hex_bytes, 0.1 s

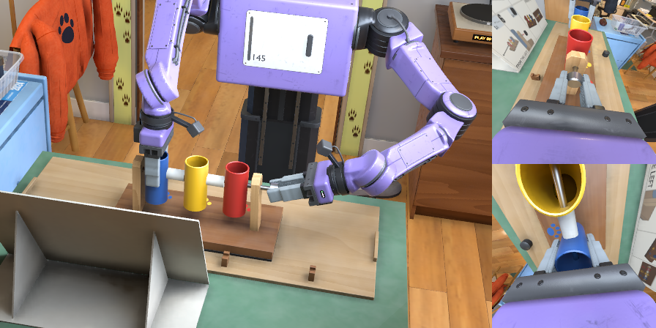R -126 938 1469, 0 100 0, -18 0 -98, 48. L 127 935 1425, -91 38 16, 17 0 98, 27. Base. Camera 1066, 4 52 85, 100 -7 0

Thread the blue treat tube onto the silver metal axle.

80080080080080080094781880283C800800800D17800800800
